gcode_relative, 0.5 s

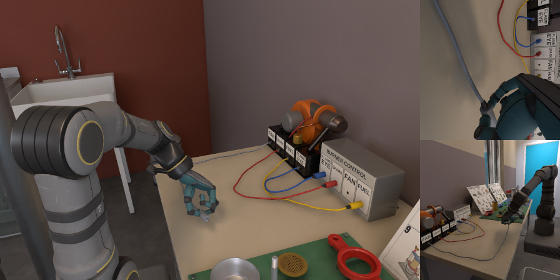R 275 180 41, -9 -56 -83, 96 18 -23, 5, tips 15 26 90, 16 50 91, 6 38 53. Base. Camera 157 -401 509, 22 88 -42, 96 -26 -6

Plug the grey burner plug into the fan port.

G91 G1 X105.3 Y-7.6 Z4.4 A0.0 B14.5 C27.0 S0.0
